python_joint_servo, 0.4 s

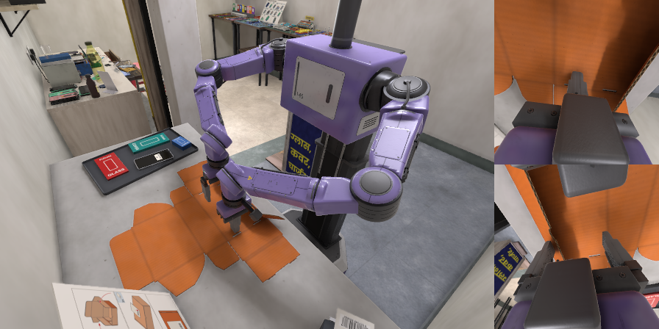R joints 80 22 80 92 -72 -92 7, 472 -31 858, 0 0 -100, 100 3 0, 94. L joints 68 31 89 91 -82 -94 2, 493 97 815, 1 0 -100, -100 -3 -1, 0. Torso joints 781. Base. Camera 724 529 1465, -42 -66 -63, -84 54 0
right.servo_j([1.400, 0.392, 1.405, 1.608, -1.259, -1.607, 0.125])
right.gripper.move(0.094)
left.servo_j([1.189, 0.545, 1.560, 1.587, -1.425, -1.633, 0.029])
left.gripper.move(0.000)
torso.move(0.781)
base.move(0.000, 0.000, 0.000)

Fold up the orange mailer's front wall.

right.servo_j([1.456, 0.455, 1.376, 1.805, -1.245, -1.620, 0.262])
left.servo_j([1.171, 0.536, 1.553, 1.562, -1.435, -1.617, 0.010])
